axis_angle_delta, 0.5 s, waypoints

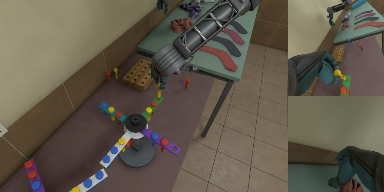R 282 -210 248, 0 0 -100, 57 -82 0, 60, tips 15 9 124, 21 84 125, 4 84 125, -12 85 122. L 316 632 298, 0 0 -100, -18 98 0, 18, tips 15 -30 124, 24 -63 125, 6 -64 125, -10 -43 56. Base. Camera 369 1155 797, 2 -67 -74, -100 -4 2

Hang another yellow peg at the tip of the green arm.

right thumb: 0.1 0.0 0.0; index: 0.0 0.0 0.0; middle: 0.0 0.0 0.0; ring: 0.0 0.0 0.0
left position: 0.2 -0.1 -2.7; rotation: 0.71 0.03 -0.71 1.4; gripper: 0.3; thumb: 0.1 -0.8 -0.2; index: -0.1 0.4 -0.1; middle: 0.0 0.3 -0.1; ring: 0.0 0.0 0.0
base: 0.0 0.0 0.0
